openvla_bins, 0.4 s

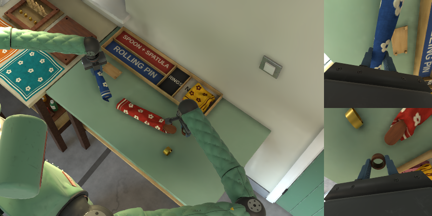R 109 104 1907, 0 47 88, -43 -80 43, 39. L -324 -182 2061, 1 47 88, 93 -33 17, 30. Base. Camera 1809, 0 -47 -88

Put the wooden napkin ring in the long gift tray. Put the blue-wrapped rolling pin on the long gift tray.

128 124 125 128 128 128 58 129 126 125 127 126 126 47 128 128 128
